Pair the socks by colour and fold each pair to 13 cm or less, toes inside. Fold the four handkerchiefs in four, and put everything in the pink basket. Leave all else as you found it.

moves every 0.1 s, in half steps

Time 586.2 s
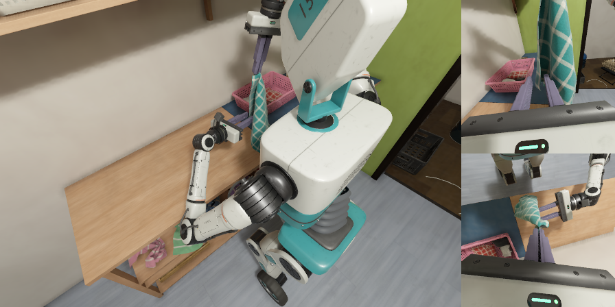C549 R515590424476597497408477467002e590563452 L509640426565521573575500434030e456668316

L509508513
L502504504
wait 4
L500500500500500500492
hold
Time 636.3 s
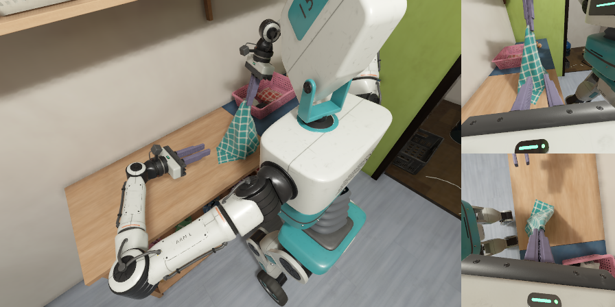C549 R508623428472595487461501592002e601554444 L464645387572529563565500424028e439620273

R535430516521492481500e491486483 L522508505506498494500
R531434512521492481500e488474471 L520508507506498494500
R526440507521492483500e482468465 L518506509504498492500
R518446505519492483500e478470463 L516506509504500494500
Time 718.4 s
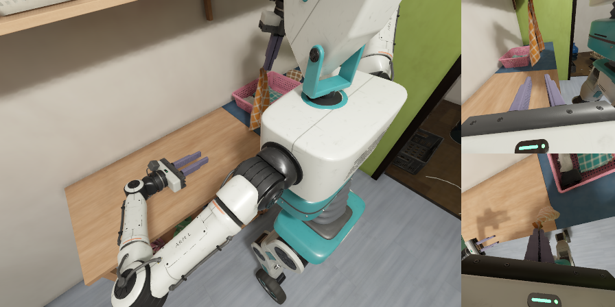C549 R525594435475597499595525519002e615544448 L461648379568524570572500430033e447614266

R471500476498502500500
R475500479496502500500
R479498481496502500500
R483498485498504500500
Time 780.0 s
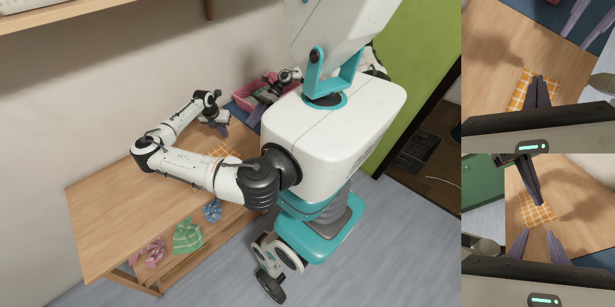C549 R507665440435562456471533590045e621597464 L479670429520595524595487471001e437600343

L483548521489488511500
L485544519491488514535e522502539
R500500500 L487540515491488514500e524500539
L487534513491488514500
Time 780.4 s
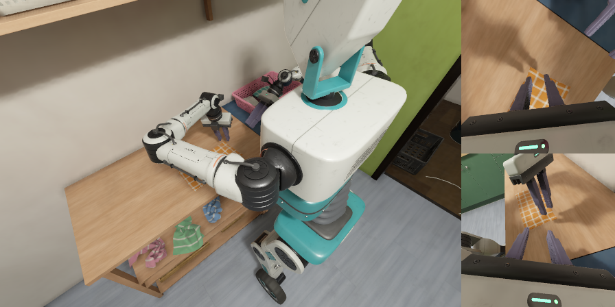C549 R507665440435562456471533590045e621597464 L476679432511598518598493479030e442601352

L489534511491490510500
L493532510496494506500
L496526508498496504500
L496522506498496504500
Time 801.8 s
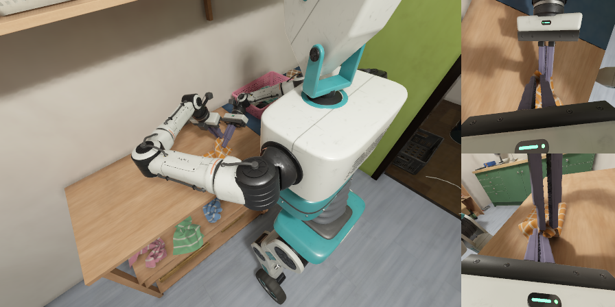C549 R473681422456541420425531558003e569625455 L471672431527593525591484461011e436603341

hold
hold
hold
hold
hold
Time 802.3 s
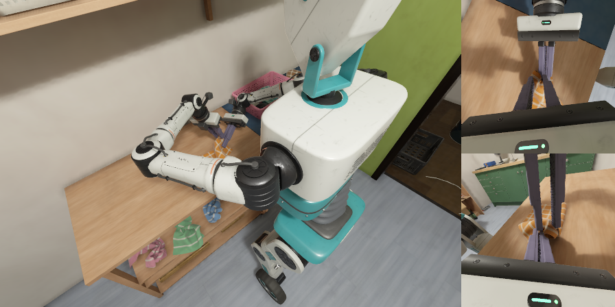C549 R473681422456541420425531558003e569625455 L471672431527593525591484461022e436603341

L498492498500500500504
L494478494
L491462489500500500504e493476488
L485448487e491470483
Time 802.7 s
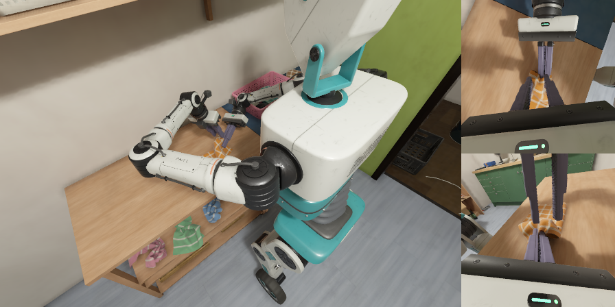C549 R473681422456541420425531558003e569625455 L470667430527593525591484461030e435600339

R500498500502500498500 L483442477506502500500e484472463
R500496500508502492500e509478519 L486440461516504501500
R500488500515504489500 L489438443524504501500
R500482500515506489500 L492434429526504501500
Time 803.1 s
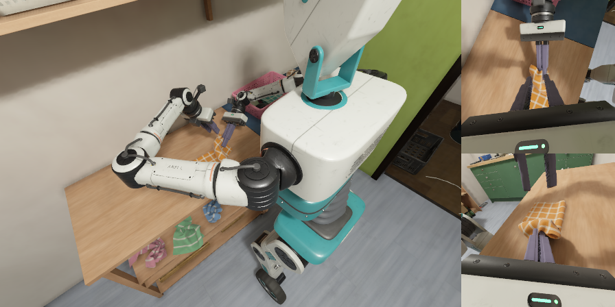C549 R473680422457548424427531561003e571620458 L467654421526590535590490458030e431596325

R500478500515504489500 L492442425526504501503
R502476500515504489500 L492456427526504501500
R500472500517504487500 L491472435524504499500
R498472500519506483500 L489484447518506495500
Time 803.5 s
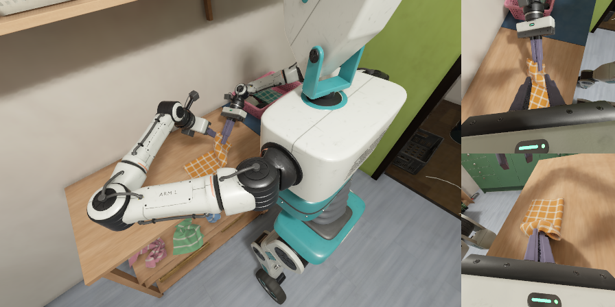C549 R473675422459560432432530567003e572610462 L465644406526581552589500455033e430596298

R496472500521506481500 L484492455515508491500
R496470498523506481500 L480496459515510489500
R496466498523506481500 L480496459515508489500
R496462498523508481500 L482496461515508491500
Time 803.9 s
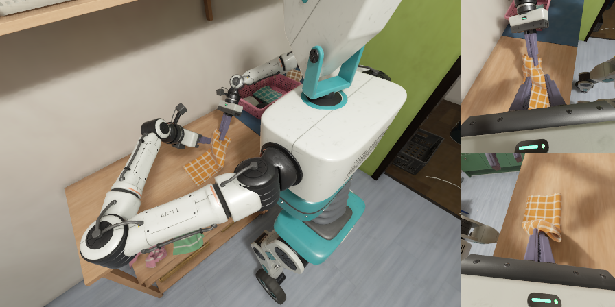C549 R472668422465576445440527575003e567595462 L461642396535573559586499449033e435597281

R496460498523508481500 L484498463513508491500
R494458498525506481500e461418472 L484498467515508491500
R494456498525506479500e458420466 L486498469515508491500
R496454498523508479500e460428460 L490498471515508491500
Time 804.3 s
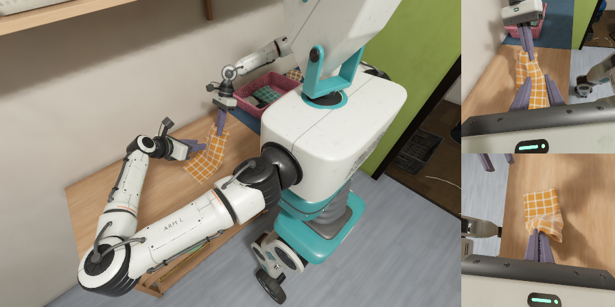C549 R471660421474588460447522582003e560577457 L458642389543564563583499445033e440596271

R496454500523508481500 L493498476515508491500
R498454500523506481500 L499498480515508491500
R500448498523506481500 L505500484515508491500
R506444494525508481500 L509508484515508489500
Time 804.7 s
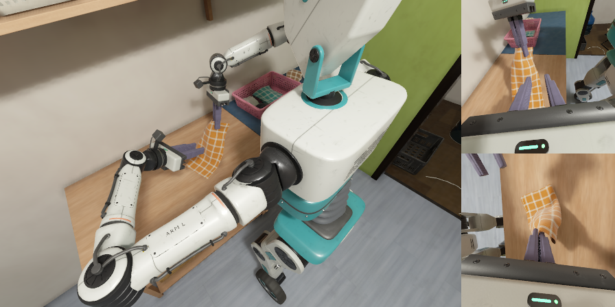C549 R471648421487597480455513589003e552564446 L457641384552552568579500439033e443596267

R514438493525508481500 L511512485515508487500
R523434491525508479500 L511516487517508487500
R529430490523506479500 L511518489517508487500
R533432488523506479500 L511520489515508487500
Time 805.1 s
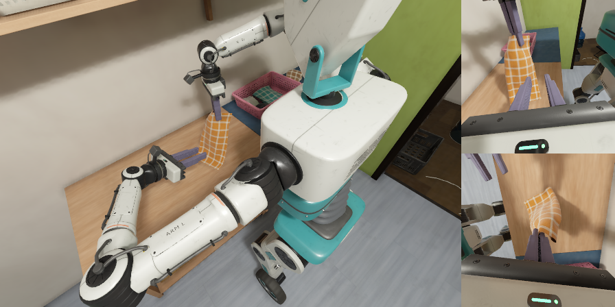C549 R476634419501600499462501592003e547553434 L459644381561538570576499434033e443597266

R527448491519506485500 L507516490513506491500
R512476497
R502496500502500498500
R500502502500500498500 L502500502
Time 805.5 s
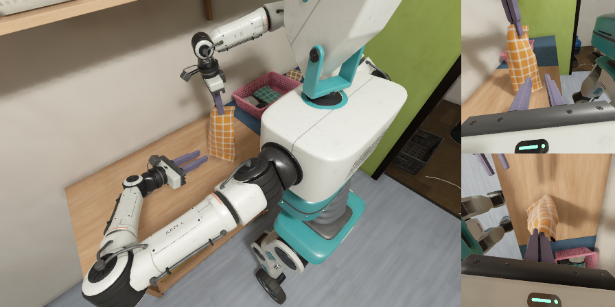C549 R479627418508599508464496593003e546549429 L460646380564531570574500432033e443598267

R500500500
hold
hold
hold
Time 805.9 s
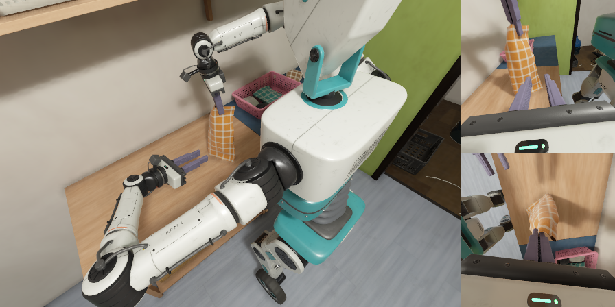C549 R479627418509599508464496593003e546549429 L461646380564531570574500433033e443598267

R502498500
R508490500506502496500 L500502498502502496500
R514478501511504491500 L502504498506504494500
R516474499513504489500e492484466 L504506496508504492500e500524506
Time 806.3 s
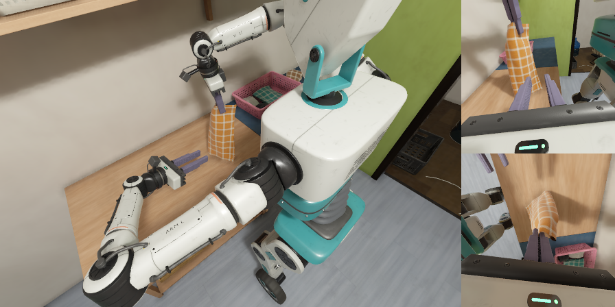C549 R481624418512599511466493594003e545548426 L461647379566528570573500431033e442599268

R520474501513502491500 L502504498508504494500
R532470510510498497500 L500504498504502496500
R541470518506494500500
R551470527504492502500 L502500500
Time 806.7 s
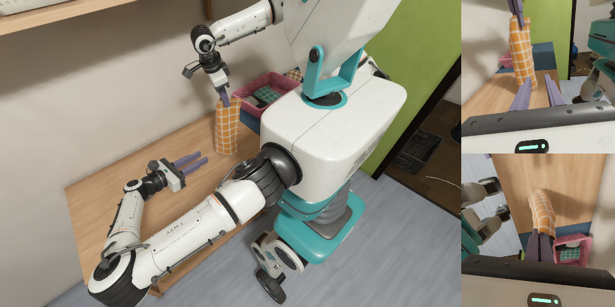C549 R486619419516597518465488593003e549542424 L461648379568524570572500430033e442602268

R558472533504492502500
R566474538504492502500
R572476544504492500500
R576478548506494500500e581474528
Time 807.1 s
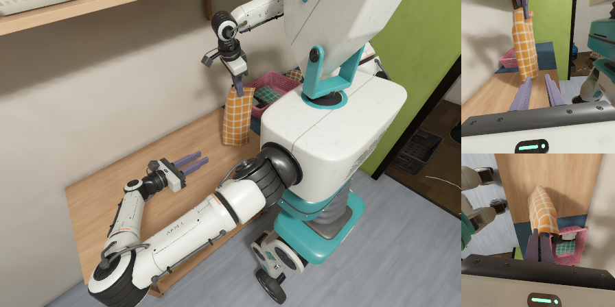C549 R502612428512597523458484590003e565535432 L461648379568524570572500430033e442602268

R577480550506494500500e585478525 Le502506498
R577482552504494500500e589488527
R575482554504492500500
R573482554506492500500
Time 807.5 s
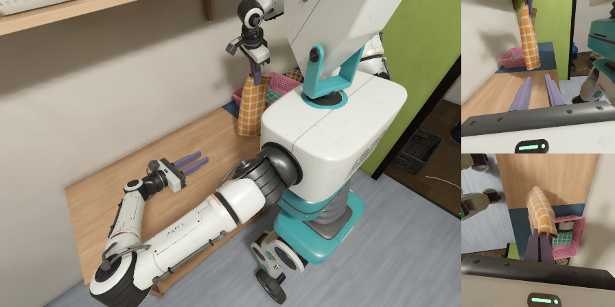C549 R518608440509596527454480586003e585532438 L461648379568524570572500430033e443603268

R569484552506494500500
R567486552504494500500
R567488554504494500500e578534534
R571488556504496500500
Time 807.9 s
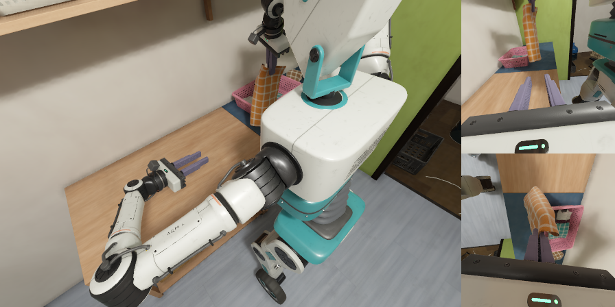C549 R534605451506595531450476583003e604537444 L461648379568524570572500430033e443603268

R571488558504496498500
R571488560504494498500
R569490560504494498500
R569490560504494500500e567556516
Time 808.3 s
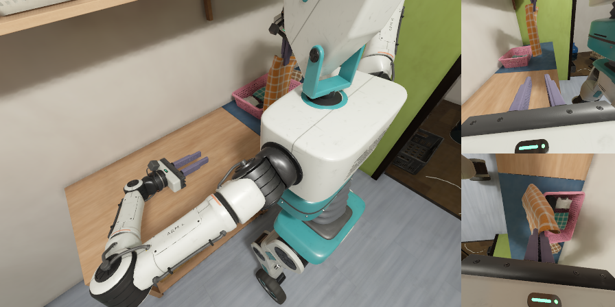C549 R549602464505594533446474580003e621546448 L461648379568524570572500430033e442603268

R567490558504494500500
R561490553504496498500
R555490549504496498500
R548490547504494500500
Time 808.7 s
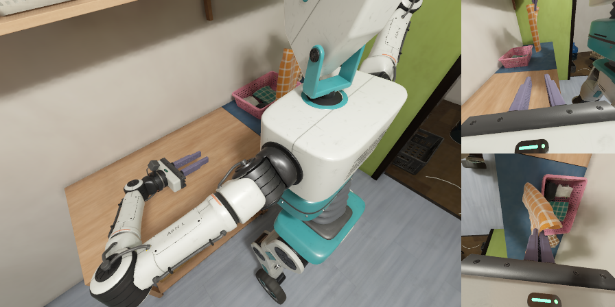C549 R562601475503593535443472578003e634558449 L461648379568524570572500430033e443603268

R544490542504496500500
R538488538504498500500
R530488538504498500500
R526490537
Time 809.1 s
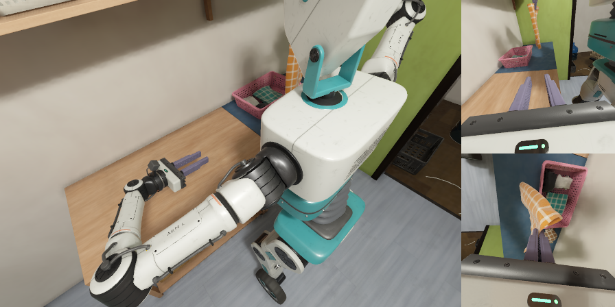C549 R572598485501593538441470575003e640565449 L461648379568524570572500430033e443603268

R524492537502498500500
R520490535504498500500
R514490533504498500500
R508490532502498500500
